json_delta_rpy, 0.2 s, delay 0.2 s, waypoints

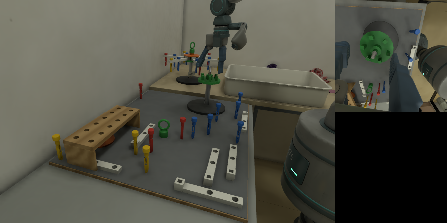R 426 -288 200, -6 3 -100, -91 42 7, 88. Base. Camera 485 648 409, 15 -90 -41, -98 -18 3

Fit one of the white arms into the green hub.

{"arm": {"position": {"x": -1.0, "y": 0.0, "z": 0.4}}, "base": {"forward": 0.5, "left": 0.7, "turn_left": 0.0}}
